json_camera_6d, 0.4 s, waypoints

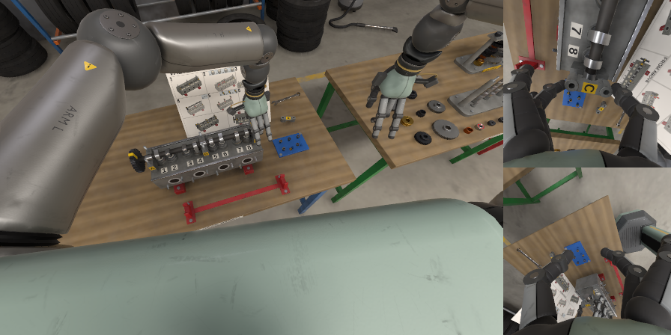R 380 -178 607, 0 45 90, -4 89 -45, 42, tips 0 -31 145, 23 103 129, 0 29 147, -23 102 129. L 8 -161 722, -1 44 90, -45 -80 39, 68, tips 0 47 145, 23 -83 142, 0 -38 146, -23 -86 142. Base. Camera 782, 0 -44 -90
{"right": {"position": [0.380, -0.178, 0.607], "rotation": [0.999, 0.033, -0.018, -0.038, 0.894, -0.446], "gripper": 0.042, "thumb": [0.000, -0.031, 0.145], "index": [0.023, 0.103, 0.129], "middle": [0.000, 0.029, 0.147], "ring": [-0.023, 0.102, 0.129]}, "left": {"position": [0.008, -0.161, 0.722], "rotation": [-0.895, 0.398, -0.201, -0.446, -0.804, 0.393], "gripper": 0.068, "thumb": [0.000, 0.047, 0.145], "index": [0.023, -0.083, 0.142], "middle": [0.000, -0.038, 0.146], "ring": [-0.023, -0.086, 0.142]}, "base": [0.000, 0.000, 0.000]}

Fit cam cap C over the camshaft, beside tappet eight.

{"right": {"position": [0.380, -0.178, 0.607], "rotation": [0.999, 0.033, -0.019, -0.038, 0.895, -0.445], "gripper": 0.042, "thumb": [0.000, -0.031, 0.145], "index": [0.023, 0.102, 0.129], "middle": [0.000, 0.029, 0.147], "ring": [-0.023, 0.102, 0.129]}, "left": {"position": [0.008, -0.158, 0.731], "rotation": [-0.895, 0.398, -0.201, -0.446, -0.805, 0.393], "gripper": 0.053, "thumb": [0.000, 0.041, 0.145], "index": [0.023, -0.083, 0.142], "middle": [0.000, -0.030, 0.145], "ring": [-0.023, -0.091, 0.138]}, "base": [0.000, 0.000, 0.000]}
